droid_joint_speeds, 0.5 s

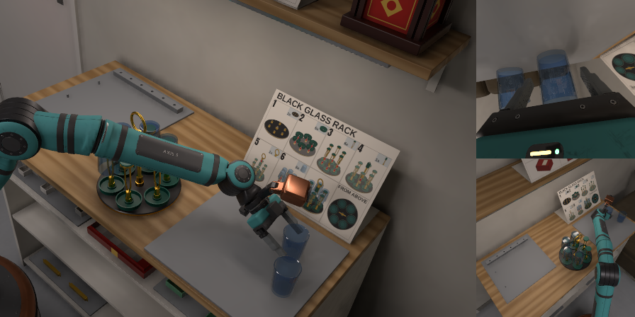R joints 60 28 81 -60 35 77, 474 -923 58, -9 -83 -55, 99 -11 0, 92. Base. Camera -449 -1083 1064, 73 27 -63, 43 -90 11

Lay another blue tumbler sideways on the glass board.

[0.01, 0.02, -0.01, -0.02, -0.02, 0.02, 0.17, 0.000, 0.000, 0.000]
